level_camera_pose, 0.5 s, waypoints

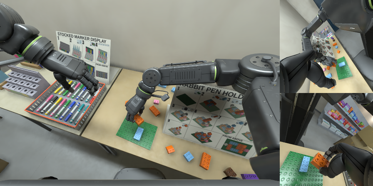R -16 463 229, 0 100 -1, -75 0 -66, 26, tips 13 20 104, 20 59 105, 6 59 105, -9 36 47, -18 35 43. L -171 256 211, 0 100 0, -100 0 8, 51, tips 12 -7 104, 20 -71 105, 5 -71 105, -8 -34 56, -18 -33 50. Base. Head 0 52. Camera 611, 0 79 62, 100 0 0
R496616307500600499425500434026t500500500i500500500m500500500r500500500l500500500 L457564303500600500400500508051t500500500i500500500m500500500r500500500l500500500 B500500500 E500500

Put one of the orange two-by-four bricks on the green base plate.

R485637301500600500461500408011t503524492i499486496m499488496r500499501 L457564303500600500400500508052t500499500r500500499l500500499 E501501
